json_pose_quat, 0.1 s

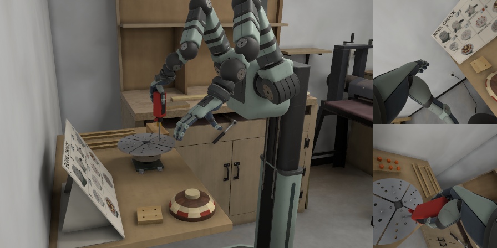R 408 -168 287, -1 -1 -100, 40 -91 0, 36, tips 5 14 104, 18 61 105, 4 64 105, -9 66 102. L 416 353 318, -1 0 -100, -98 -18 0, 81, tips 13 31 88, 18 -110 90, 4 -111 90, -11 -111 88. Base. Camera 734 1201 654, -30 -90 -32, -95 31 1
{"right": {"position": [0.408, -0.168, 0.287], "rotation": [0.002, 0.978, 0.206, -0.004], "gripper": 0.036, "thumb": [0.005, 0.014, 0.104], "index": [0.018, 0.061, 0.105], "middle": [0.004, 0.064, 0.105], "ring": [-0.009, 0.066, 0.102]}, "left": {"position": [0.416, 0.353, 0.318], "rotation": [0.000, 0.768, -0.641, -0.004], "gripper": 0.081, "thumb": [0.013, 0.031, 0.088], "index": [0.018, -0.110, 0.090], "middle": [0.004, -0.111, 0.090], "ring": [-0.011, -0.111, 0.088]}, "base": [0.000, 0.000, 0.000]}

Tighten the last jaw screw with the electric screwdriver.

{"right": {"position": [0.408, -0.169, 0.287], "rotation": [0.002, 0.979, 0.204, -0.005], "gripper": 0.021, "thumb": [0.017, 0.043, 0.096], "index": [0.017, 0.049, 0.102], "middle": [0.004, 0.057, 0.102], "ring": [-0.010, 0.060, 0.101]}, "left": {"rotation": [-0.001, 0.768, -0.641, -0.004], "index": [0.018, -0.111, 0.090], "middle": [0.004, -0.110, 0.091]}}
